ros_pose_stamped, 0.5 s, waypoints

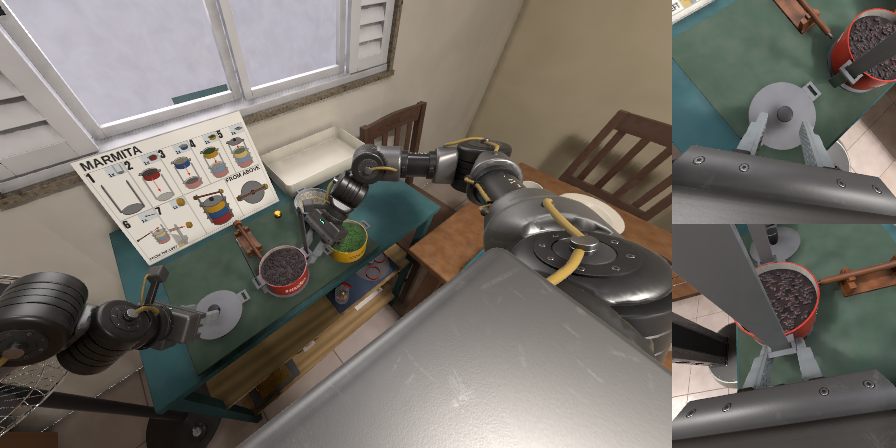R 467 -194 51, -5 68 -73, 100 7 0, 32. L 452 82 73, 33 -37 -87, -74 -67 0, 45. Base. Camera 114 -44 620, 53 -37 -76, -57 -82 0
right_pose: {position: {x: 0.4674, y: -0.1940, z: 0.0508}, orientation: {x: -0.636, y: -0.680, z: -0.247, w: 0.268}}
right_gripper: {position: 0.0319}
left_pose: {position: {x: 0.4521, y: 0.0817, z: 0.0727}, orientation: {x: 0.883, y: -0.392, z: 0.234, w: 0.106}}
left_gripper: {position: 0.0454}
base: {forward: 0.0000, left: 0.0000, turn_left: 0.000}

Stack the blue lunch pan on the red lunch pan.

right_pose: {position: {x: 0.4668, y: -0.1935, z: 0.0447}, orientation: {x: -0.636, y: -0.680, z: -0.248, w: 0.268}}
right_gripper: {position: 0.0449}
left_pose: {position: {x: 0.4519, y: 0.0820, z: 0.0728}, orientation: {x: 0.883, y: -0.392, z: 0.234, w: 0.106}}
